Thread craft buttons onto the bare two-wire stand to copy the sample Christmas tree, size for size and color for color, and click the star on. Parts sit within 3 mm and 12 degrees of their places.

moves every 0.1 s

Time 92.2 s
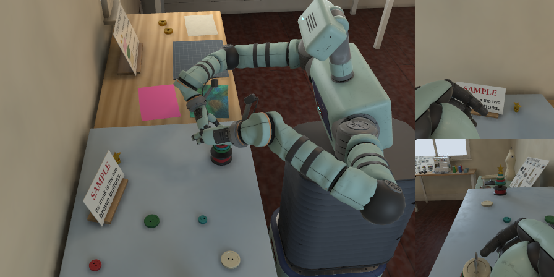C541 R507721502570569481473500404027t512512605i512566606m505537557e518706596 L497682460476567570594500533032t513492605i512430605m505463562e589668393

Rm500500505
Rm500500504
hold
hold
R501497501m500500501
R501495501
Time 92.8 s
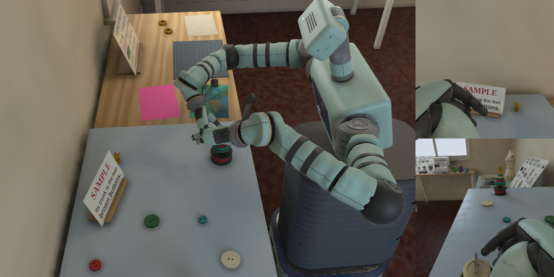C541 R507721502570569481473500404028t512511605i512567606m505536562e518705596 L497682460476567570594500533032t513492605i512430605m505463562e589668393

hold
hold
hold
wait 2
Le494506499
hold
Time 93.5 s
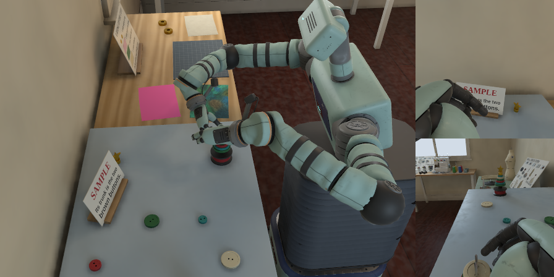C541 R507720502570569481473500404028t512511605i512567606m505536562e518705596 L497682460476567570594500533032t513492605i512430605m505463562e588669393

Le492510499
Le491513498
R501498501 Le490515498
Le489517498
Le485523498
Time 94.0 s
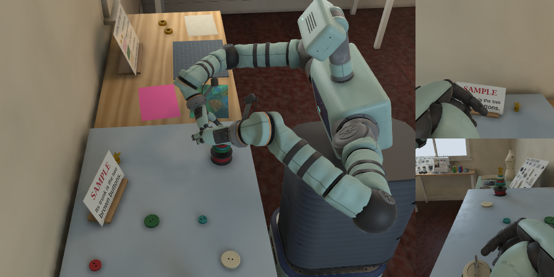C541 R507720502570569481473500404028t512511605i512567606m505536562e518705596 L497682460476567570594500533032t513492605i512430605m505463562e585675392

Le482528498
Le482528499
hold
hold
hold
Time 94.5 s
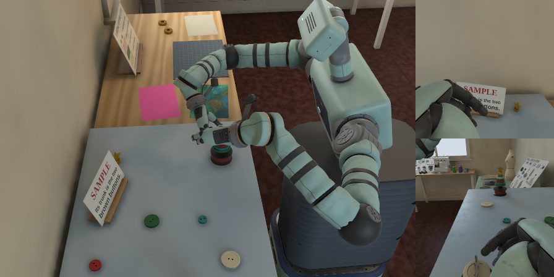C541 R507720502570569481473500404028t512511605i512567606m505536562e518705596 L497682460476567570594500533032t513492605i512430605m505463562e580684391

hold
R501498501 L502499500t500499500
R497494502 L502505495500498500500i500501500
R493488504500501500500 L503512490500496500500t500495500i500505500
R490483505500502500500 L504521485500494500500t500498500i500502500e519500496
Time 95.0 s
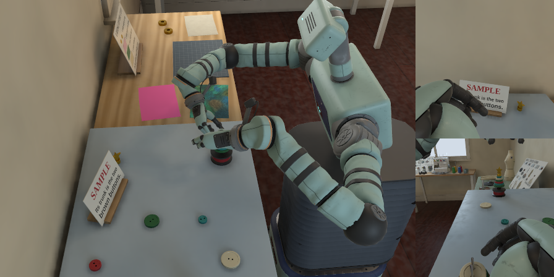C541 R506718503570569480473500404028t512511605i512567606m505536562e517704596 L497685458473567570593500536031t513491605i512432605m505463562e584683390

R488479506499504500500 L505528482500493500500t500497500i500502500e522501496
R488479508499509500500 L505534480499491499500t500492499i501507499m500500499e519510495
R488481510500515500500 L506538478499490499500t500499500i500502500m500501500
R488485512500517500500 L506540478499489500500t500494499i501507499m500500499
R488488514499517500500 L505540479499488500500t500502500i500497500m500500501
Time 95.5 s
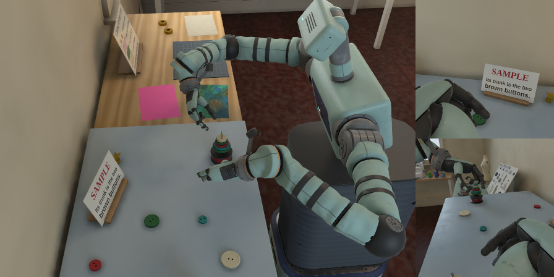C541 R498709507564569466454500411028t512511605i512567606m505536562e518698602 L498705446462567564586500551022t513485604i513437605m505464562e595693388

R489490515499517500500 L505540480499488499500
R490492515500517500500 L504540481499489499500
R490493515500517499500 L503539483499490499500
R490493515499517499500 L502537487499491499500
R490493515499517500500e510488519 L499532492499492500500
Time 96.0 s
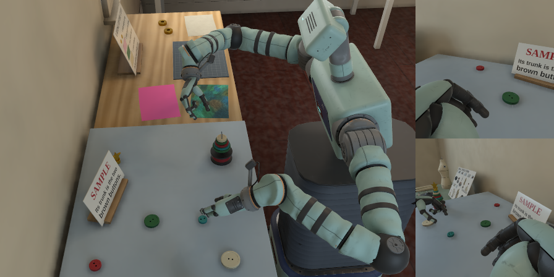C541 R492705513552568449430500429028t512511605i512567606m505536562e523694615 L499725436452568555575500566025t513486604i513435605m505463563e601709388

R491494515500517500500 L498526497500494500500
R491494515500517500500 L498519501500496500500
R491494515499517500500 L498512503500497500500
R490494515499517500500 L499504502
R490495515500517500500 L500500501
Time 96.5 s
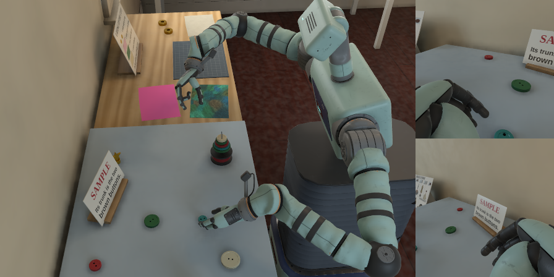C541 R485702520533567434411500455028t512511605i512567606m505536562e529686624 L498737435447568551569500572025t513487604i513434605m505463563e600718390

R490495515500516500500
R490494515500515500500
R491494513500514500500
R493496511500511500500
R495497509500508500500
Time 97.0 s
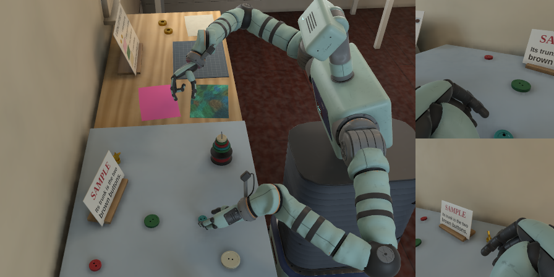C541 R478700528512567427401500484028t512511605i512567606m505536562e533681628 L497737435447568551569500572025t513487604i513434605m505463563e600718390

R496497506500506500500
R499497503
hold
R501499501
hold
L501499501
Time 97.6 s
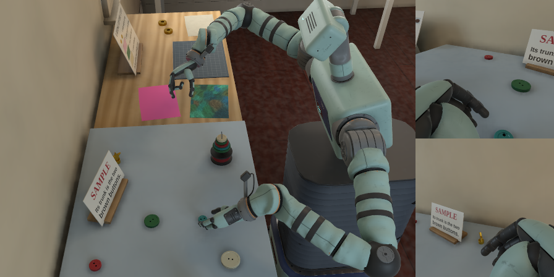C541 R477700530508567426401500489028t512511605i512567606m505536562e534680629 L497737435447568551569500572025t513487604i513434605m505463563e600718390

L498502504
L496505506
L495507506
L495508506
L497507504
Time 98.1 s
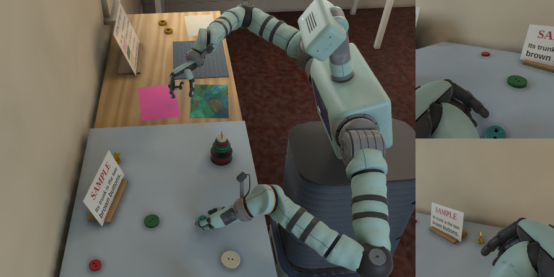C541 R476700530508567426401500489028t512511605i512567606m505536562e534680629 L495740438447568551569500572025t513487604i513434605m505463563e596722392

L500505503
L501502501
hold
hold
Lt500497500i500502500
Lt500492500i500508500
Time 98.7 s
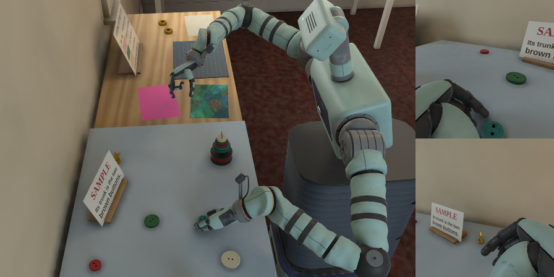C541 R477700530508567426401500489028t512511605i512567606m505536562e534680629 L494742438447568551569500572025t513486604i513435605m505463563e596724392

Lt500488500i500512500
Lt500489500i500511500
Lt500498500i500502500m500500499
Lt500495498i501505498m500500498
Lt501491497i502509497m500500497
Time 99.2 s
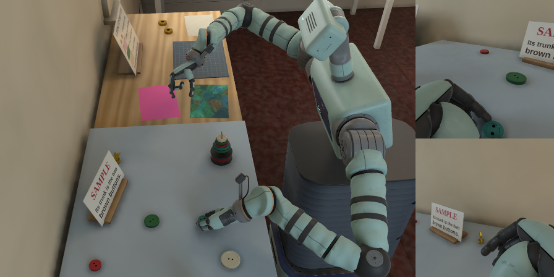C541 R477700530508567426401500489028t512511605i512567606m505536562e534680629 L494742438447568551569500572013t513478604i513443605m505463562e596724392

Lt501490497
L501498501t501489497i501511497m500500497
hold
Lm500500497
hold
